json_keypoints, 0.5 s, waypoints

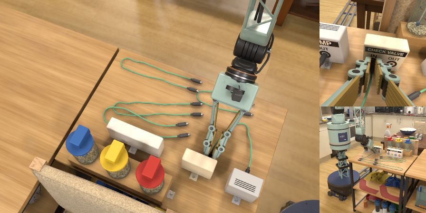R 549 213 806, -36 69 -63, 89 46 0, 11. Base. Camera 380 519 1795, 36 -25 -90, -63 -78 -3
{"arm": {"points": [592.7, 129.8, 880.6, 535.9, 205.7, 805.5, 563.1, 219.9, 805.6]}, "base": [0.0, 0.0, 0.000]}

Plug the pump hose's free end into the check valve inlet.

{"arm": {"points": [593.1, 130.0, 881.1, 531.1, 202.7, 805.5, 568.3, 222.3, 805.6]}, "base": [0.0, -0.1, 0.000]}
